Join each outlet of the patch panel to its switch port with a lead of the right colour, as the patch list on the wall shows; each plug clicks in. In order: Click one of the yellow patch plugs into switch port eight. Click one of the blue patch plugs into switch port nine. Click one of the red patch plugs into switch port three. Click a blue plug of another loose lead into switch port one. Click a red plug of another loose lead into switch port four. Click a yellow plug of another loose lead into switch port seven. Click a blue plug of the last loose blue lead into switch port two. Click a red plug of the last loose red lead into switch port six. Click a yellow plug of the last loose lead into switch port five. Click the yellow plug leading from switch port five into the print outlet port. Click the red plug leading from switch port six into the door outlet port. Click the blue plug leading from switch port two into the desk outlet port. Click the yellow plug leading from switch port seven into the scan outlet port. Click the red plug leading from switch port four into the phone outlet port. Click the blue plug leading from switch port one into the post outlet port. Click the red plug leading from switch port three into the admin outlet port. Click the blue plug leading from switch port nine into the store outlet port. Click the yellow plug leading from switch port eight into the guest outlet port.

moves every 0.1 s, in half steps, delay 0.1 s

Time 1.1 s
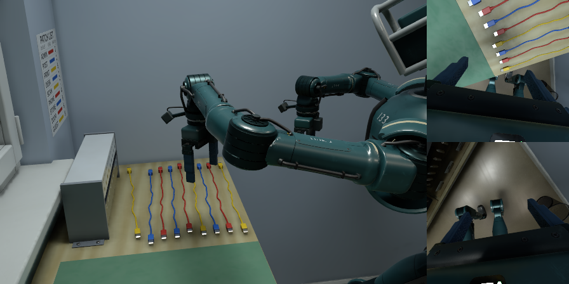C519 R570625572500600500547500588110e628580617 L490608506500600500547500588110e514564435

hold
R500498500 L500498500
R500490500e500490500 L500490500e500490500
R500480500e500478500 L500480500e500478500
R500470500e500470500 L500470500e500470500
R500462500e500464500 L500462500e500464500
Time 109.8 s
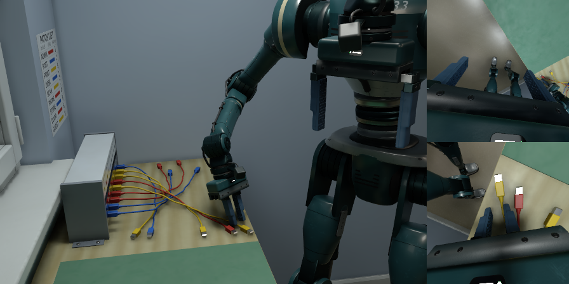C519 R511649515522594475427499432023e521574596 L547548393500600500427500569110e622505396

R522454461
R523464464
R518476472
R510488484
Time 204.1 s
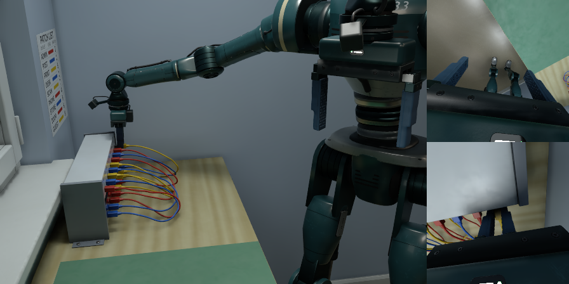C519 R418619597493600498488501599014e496553590 L547548392499600500427500569110e622505396

R479498495
R473498493
R467498492
R461498490499500510500
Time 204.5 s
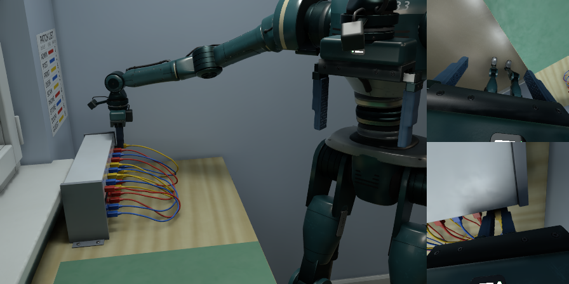C519 R418619597495600499488501599014e494552588 L548548393499600500427500569110e622505396

hold
hold
hold
R467498492
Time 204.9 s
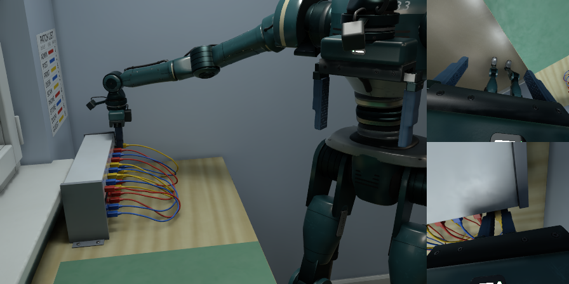C519 R418619597496600499487501599014e492552585 L548548393499600500427500569110e622505396

R477500494
R489500496
R491498497
hold
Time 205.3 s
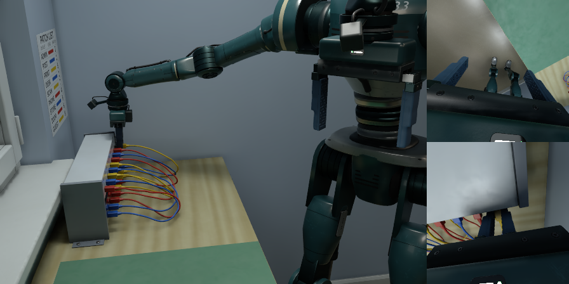C519 R418619597493600499487500599014e495553589 L547548393499600500427500569110e622505396

hold
R481498493
R475498493
R467498491
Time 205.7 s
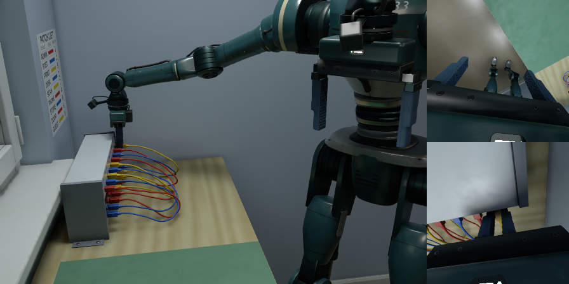C519 R418619597493600499488501599014e495553589 L547548393499600500427500569110e622505396

R461498490
R453498490
R449498488
hold
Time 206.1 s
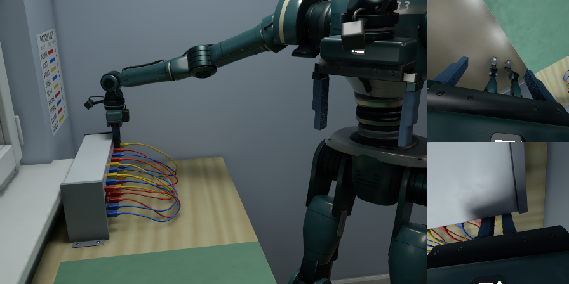C519 R416619597495600499488500599014e490551582 L548548393499600500427500569110e622505396

hold
R464500487
R466500488
R475500491
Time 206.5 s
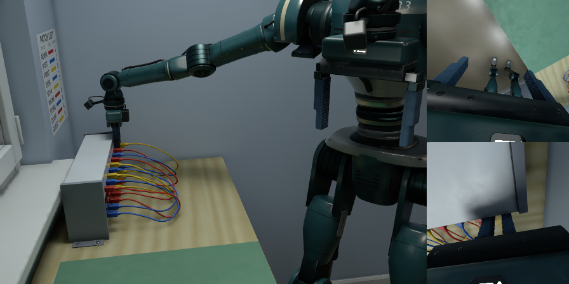C519 R416619597495600499488500599014e489550580 L548548393499600500427500569110e622505396

R487500493
R492500493
R493500491
hold
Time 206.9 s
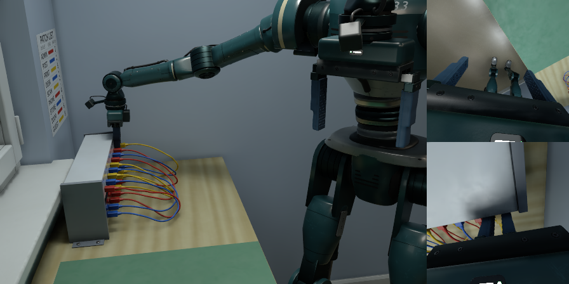C519 R416619597493600499488500599014e493552587 L547548393500600500427500569110e622505396

hold
R510500495
R530500500
R551496501497496501500e555512562
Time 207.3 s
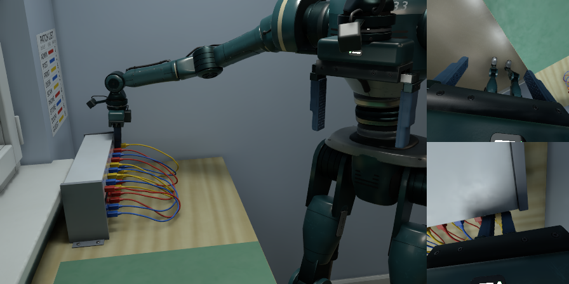C519 R416619596491600499488500599014e495552590 L547548393500600500427500569110e622505396

R559492502497490501500e564522554
R567492502498484499500e570528548
R584490498500474500500e586540545
R599488495499466502500e601542544
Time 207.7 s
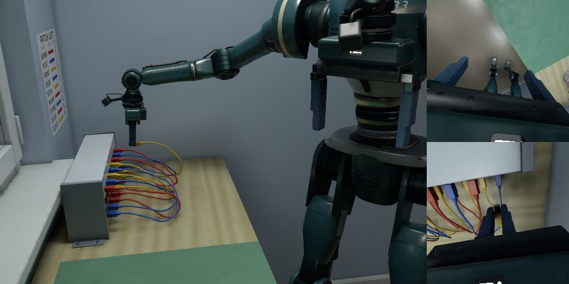C519 R430618596490599496478501597014e509556602 L547549392500600500427500569110e622505396

R606492493499464504500e606532542
R606500488499464504500
R602514481497462501500
R598530475497462501500
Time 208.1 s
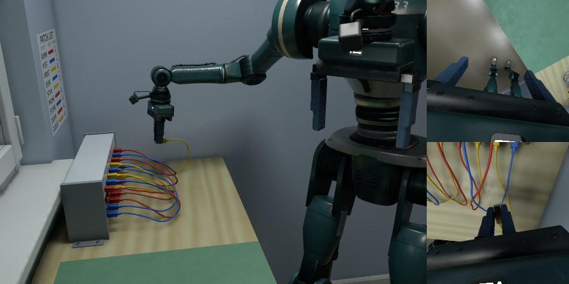C519 R453617594488599494453500588014e531564611 L547548393500600500427500569110e622505396

R593546471497462501500
R587554465497462501500
R577554457497462503500
R566552445497462503500
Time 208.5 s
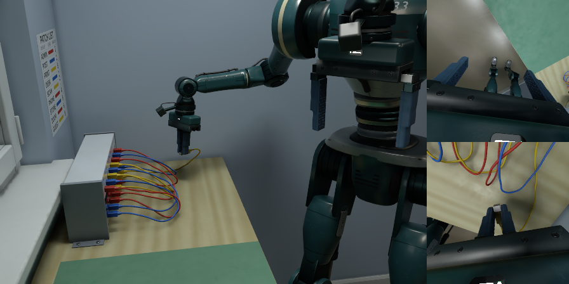C519 R472627587489599489430500571014e550566613 L547548393500600500427500569110e622505396

R554544432496462501500
R541534419496462501500
R529526406496464501500
R519520397497464501500
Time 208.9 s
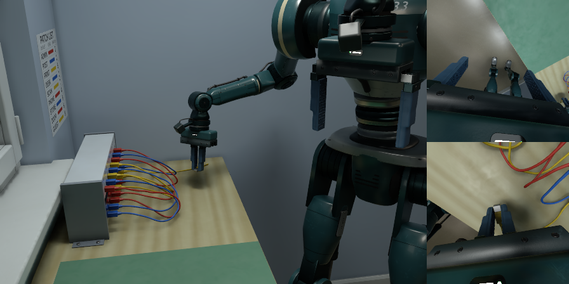C519 R483636572492598484412500548014e556568612 L547548393500600500427500569110e622505396

R515514391497462501500
R513512390496462501500
R513512390496464501500
R513514392495466502500
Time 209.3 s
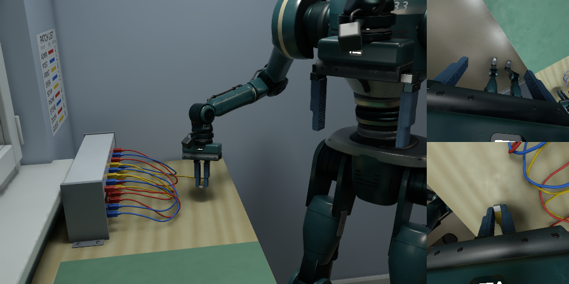C519 R486639548496598480403500522014e547573608 L547548392500600500427500569110e622505396

R511516391495464502500
R512520400497468501500e455536448
R509530427498478499500
R508538454498490499500
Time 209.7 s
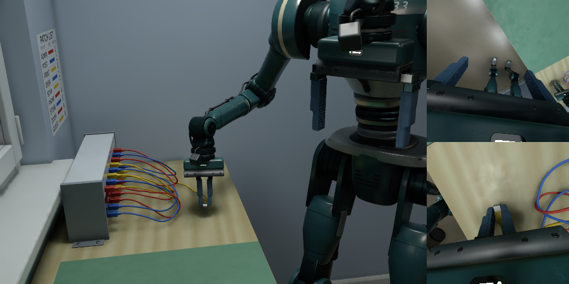C519 R489643529499598478400499500014e536579599 L547548392500600500427500569110e622505396

R503532480
R502522494
R500514500
R500510500
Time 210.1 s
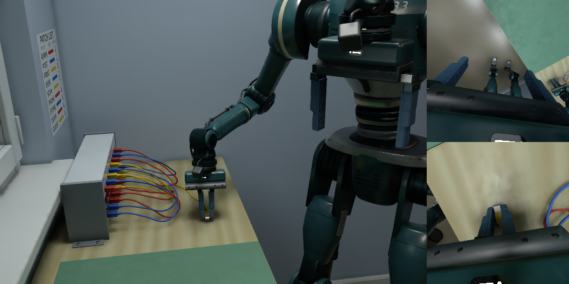C519 R490650522500597478400499496014e535583594 L547548393500600500427500569110e622505396

hold
hold
R500504500500500500510
R500504500500500500509
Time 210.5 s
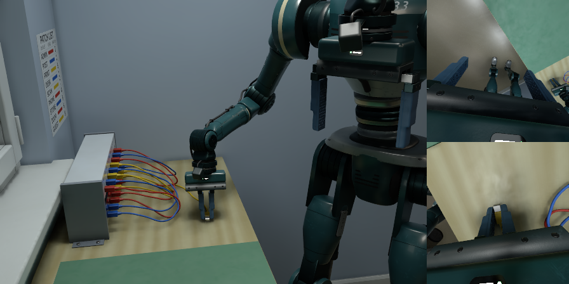C519 R490650522500598478400499496014e535584593 L547548392500600500427500569110e622505396

hold
hold
hold
R499480504494500500500
R495452509485502499500
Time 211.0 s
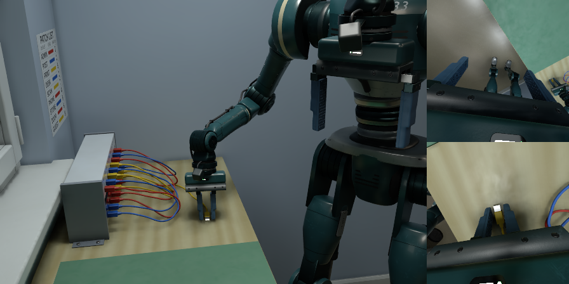C519 R490651522500598478400499496023e535584593 L547548392500600500427500569110e622505396

R495440515483504500500
R498448516485504501500
R502466513489502500500
R500486506
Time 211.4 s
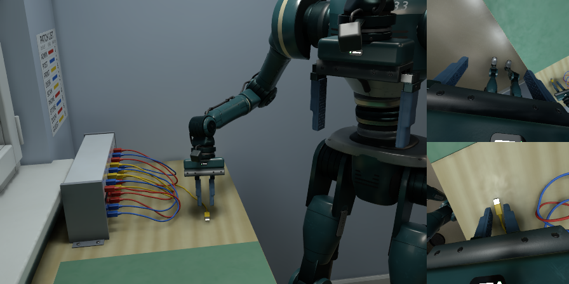C519 R489640525499595467400499498023e538579600 L547548393500600500427500569110e622505396

hold
hold
R500504500
R503526499e508512490
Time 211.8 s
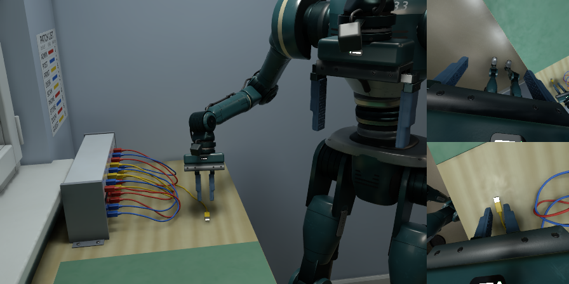C519 R489638526499594465400499498023e539578602 L547548392500600500427500569110e622505396

R504550499501498498500e510518482
R504556499
R503546499
R500528500
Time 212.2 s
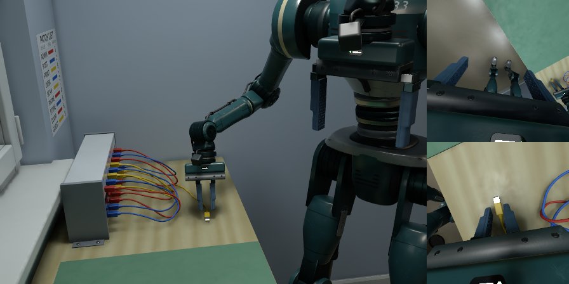C519 R490646526501594466400500497023e540580599 L547548392500600500427500569110e622505396

R500514500
hold
hold
R500500500499500502477
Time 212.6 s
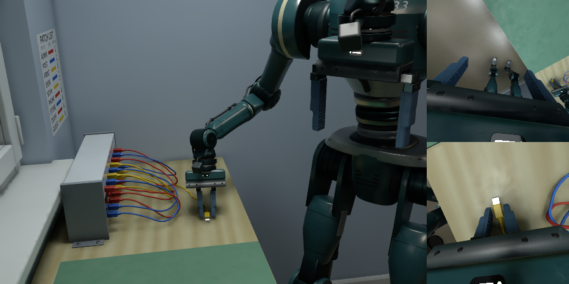C519 R490650526500594466400500497023e540581598 L547548392500600500427500569110e622505396

hold
R500500500500500500500
hold
hold
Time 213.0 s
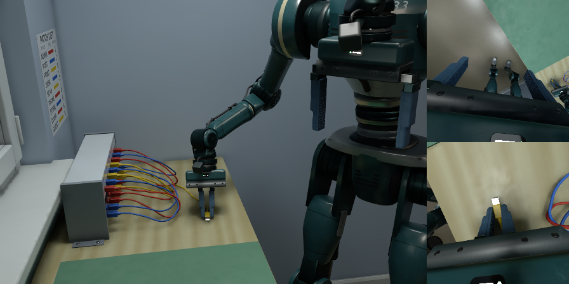C519 R490651526500594466400499497014e541581598 L547548392500600500427500569110e622505396

hold
R499474508500510500500
R497452520500524500500
R494456547500532500500
R490472571500536500500
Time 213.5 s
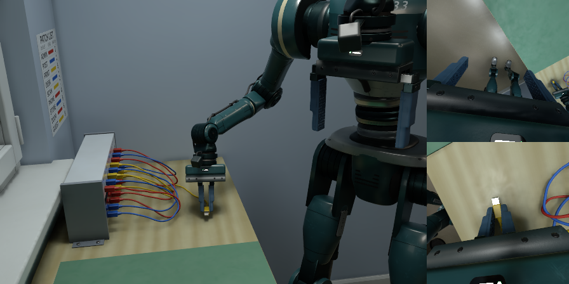C519 R489647527498594466400499503014e543580600 L547549392500600500427500569110e622505396

R488482587500536500500
R489488592500536500500e557478524
R488488593500538500500
R488488593500538500500
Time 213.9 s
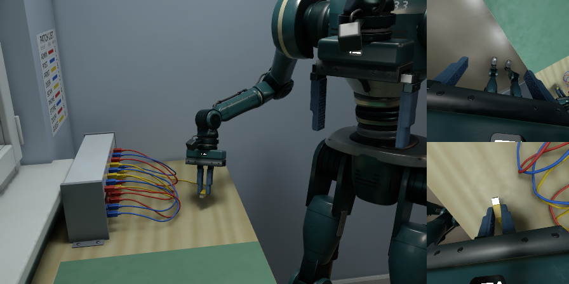C519 R487641545488594467405499532014e554574607 L547549393500600500427500569110e622505396

R488490593502536501500
R488490593502536501500
R488488593500538500500
R489488592500538500500e535492497
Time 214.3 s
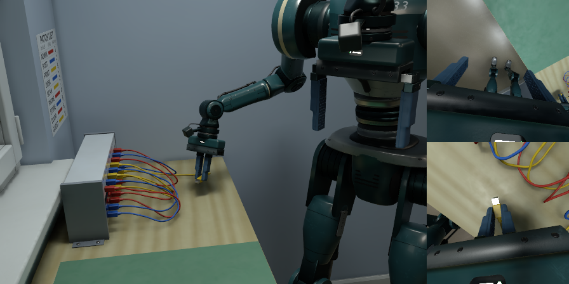C519 R484638565480594471418499557014e564570610 L547548392500600500427500569110e622505396

R486486588500538500500e533512484
R483484585501536498500e524518481
R474478574501536498500
R464468561502538501500
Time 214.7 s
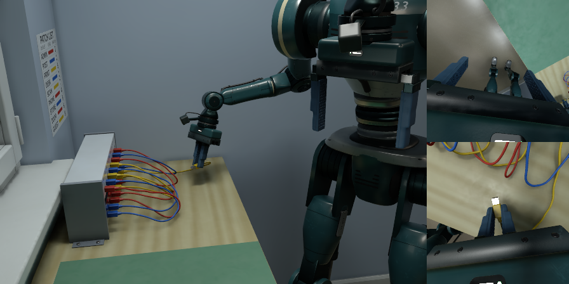C519 R482635582473593477434500575014e570571608 L547549393500600500427500569110e622505396

R449460548502538501500
R441452536500536500500
R429444526500536500500
R420442516500536500500
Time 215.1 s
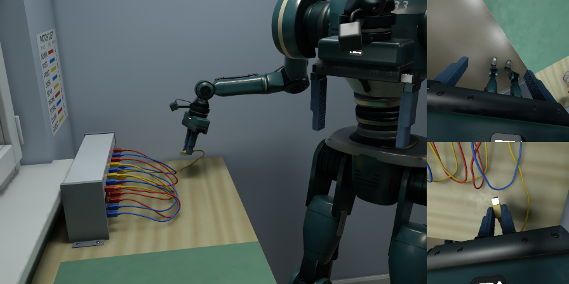C519 R471626595468594486460501592014e565571608 L547548392500600500427500569110e622505396

R411448511500532500500
R404458509502526501500
R397472504502516501500
R394488499500508500500
